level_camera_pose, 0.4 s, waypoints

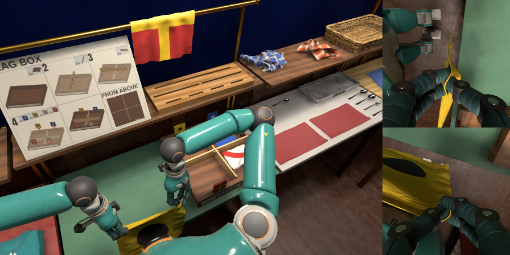R -27 761 395, 7 99 -15, 67 6 74, 0, tips 0 -5 146, 12 0 147, -12 6 147. L -205 761 302, 22 98 0, -47 10 88, 0, tips 0 5 146, 12 -2 146, -12 -5 148. Base. Camera 1795, 1 71 70, 100 -2 0
R493690349507599485567506574000t500500500i500500500m500500500 L449690326522598500453510588000t500500500i500500500m500500500 B500500500

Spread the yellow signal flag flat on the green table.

R488698359502600496567502575000t500512495i500494496m500492497 L443698335521597513453499588000t500487495i500509496m500512494
